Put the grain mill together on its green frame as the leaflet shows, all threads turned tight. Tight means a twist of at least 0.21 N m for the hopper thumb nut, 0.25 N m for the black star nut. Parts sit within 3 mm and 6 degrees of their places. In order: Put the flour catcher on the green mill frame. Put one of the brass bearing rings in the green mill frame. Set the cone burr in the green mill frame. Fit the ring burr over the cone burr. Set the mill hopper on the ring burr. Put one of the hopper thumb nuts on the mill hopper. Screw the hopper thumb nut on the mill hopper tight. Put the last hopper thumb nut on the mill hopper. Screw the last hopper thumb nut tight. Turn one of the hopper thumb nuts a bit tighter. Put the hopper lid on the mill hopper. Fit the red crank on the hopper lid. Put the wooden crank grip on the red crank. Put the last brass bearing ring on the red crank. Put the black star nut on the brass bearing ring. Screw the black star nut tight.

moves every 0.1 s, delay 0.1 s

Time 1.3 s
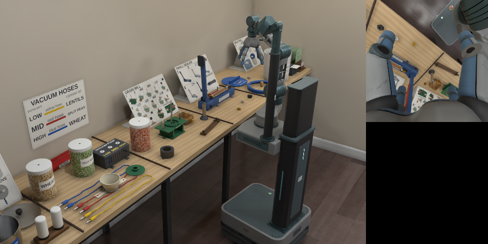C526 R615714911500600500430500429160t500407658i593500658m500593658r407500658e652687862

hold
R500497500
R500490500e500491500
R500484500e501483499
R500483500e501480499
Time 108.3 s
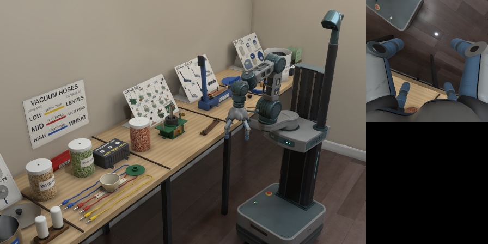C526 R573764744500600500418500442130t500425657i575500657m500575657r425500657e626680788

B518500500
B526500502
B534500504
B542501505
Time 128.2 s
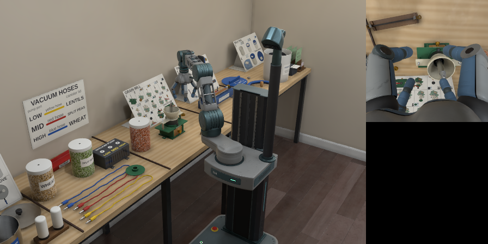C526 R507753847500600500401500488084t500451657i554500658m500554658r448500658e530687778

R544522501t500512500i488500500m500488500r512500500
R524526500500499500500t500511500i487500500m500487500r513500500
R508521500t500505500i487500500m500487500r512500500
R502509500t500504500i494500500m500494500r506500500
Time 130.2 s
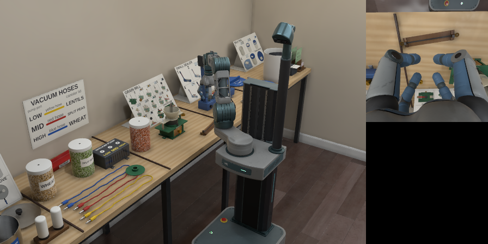C526 R544764874500600500401500487044t500468658i531500657m500531657r468500657e558686807

B435498502
B432498502
B430498500
B429499499
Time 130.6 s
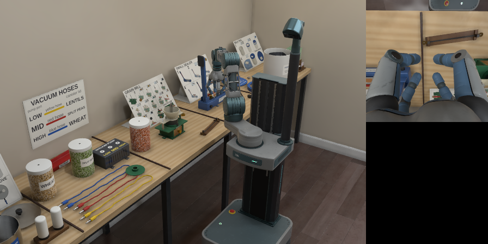C526 R560764897500600500401500486044t500468658i531500657m500531657r468500657e576686830

B428499498
B429499499
B431499499
B433499499
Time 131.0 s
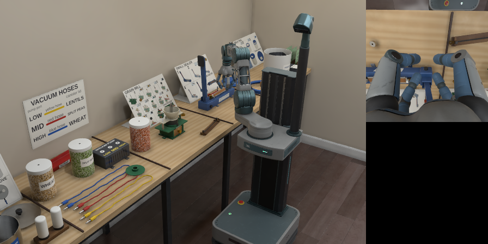C526 R579764922500600500401500485044t500468658i531500657m500531657r468500657e595686855

B435499499
B439499499
B444499499
B449500499
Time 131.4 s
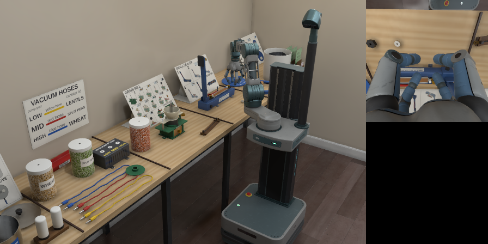C526 R595764944500600500401500485044t500468658i531500657m500531657r468500657e611686876

B454500498
B460500499
B466500500
B473500500
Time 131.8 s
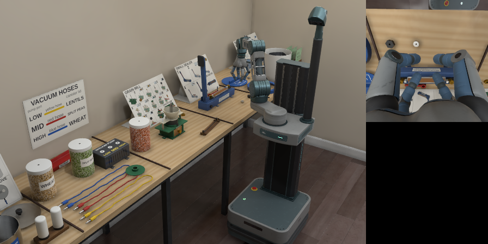C526 R607764960500600500401500485044t500468658i531500657m500531657r468500657e622686891

B480500500
B487500501
hold
hold
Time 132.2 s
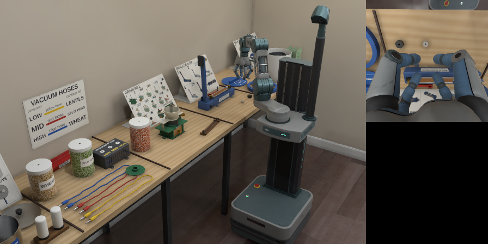C526 R612764966500600500401500485044t500468658i531500657m500531657r468500657e625686896

hold
hold
hold
hold
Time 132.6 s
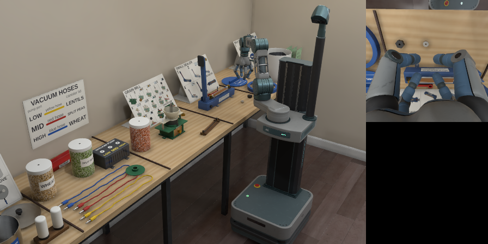C526 R612764966500600500401500485044t500468658i531500657m500531657r468500657e625686896

R500509500 B500500500
R501519500
R502528500
R502534500
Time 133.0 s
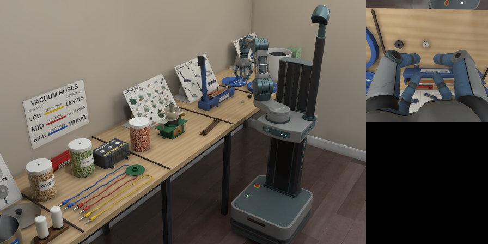C526 R612770966500600500401500485044t500468658i531500657m500531657r468500657e625687897

R502541500
R502544500500501500500
R503540500
R502531500
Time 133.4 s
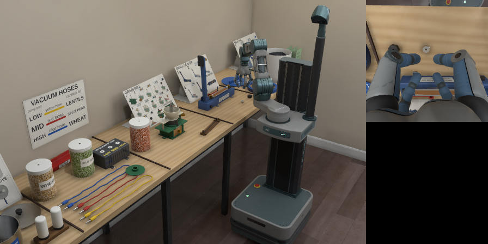C526 R613787966500600500401500486044t500468658i531500657m500531657r468500657e624690903

R501517500
hold
hold
hold
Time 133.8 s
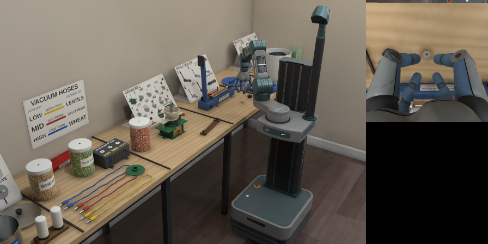C526 R613793966500600500401500486044t500468658i531500657m500531657r468500657e624691905

R500500500
R500507500
R501519500
R501530500500500499500
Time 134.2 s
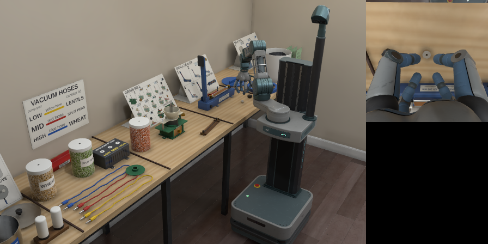C526 R613797966500600500401500486044t500468658i531500657m500531657r468500657e623692906

R501534500
R500532499
R500526499
R500520500
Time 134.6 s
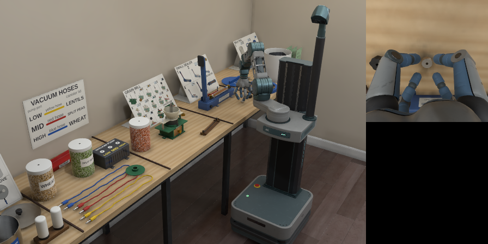C526 R614810966500600500401500486044t500468658i531500657m500531657r468500657e622697912

R500515500
R500510500
hold
hold
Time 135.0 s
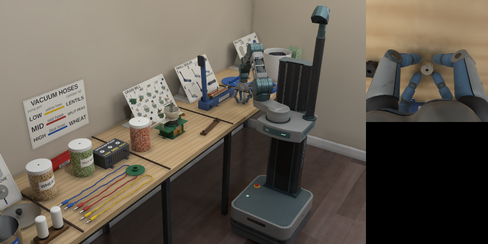C526 R614815966500600500401500486044t500468658i531500657m500531657r468500657e622700915

hold
Rt500505500i496500500m500496500r505500500
hold
Rt500505500i496500500m500496500r505500500
Rt500505500i496500500m500496500r505500500
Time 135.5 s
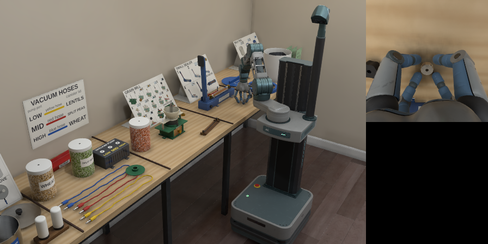C526 R614815966500600500401500486037t500472658i528500657m500528657r472500657e622700914

Rt500505500i496500500m500496500r505500500
Rt500505500i496500500m500496500r505500500
Rt500505500i496500500m500496500r505500500
Rt500505500i496500500m500496500r505500500
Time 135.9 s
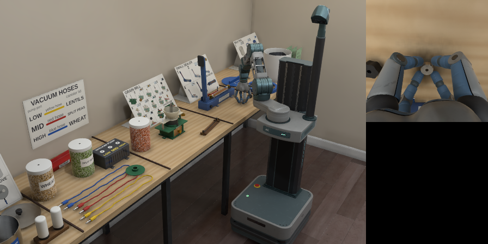C526 R614815966500600500401500486027t500478658i524500657m500524657r477500658e622700914

Rt500506500i496500500m500496500r505500500
Rt500500499i496500500m500501500r500500499
Rt500503498i497500499m500496498r505500498
Rt500507496i491500496m500490495r511500495
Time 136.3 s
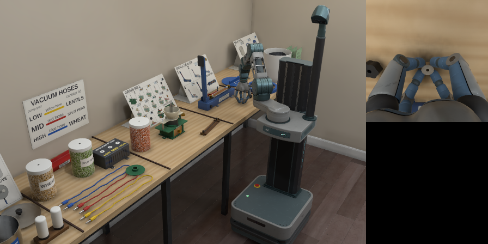C526 R614815966500600500401500486024t500480658i521500658m500523658r479500658e622699914

Rt500510495i488500493m500486493r515500493
Rt500508497i490500495m500489495r511500495
Rt500507497
Ri491500496
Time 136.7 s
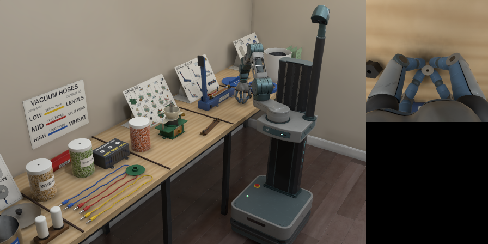C526 R614815966500600500401500486021t500482657i521500657m500522657r480500657e622700914

hold
hold
R500489500
R499476499
R497464497
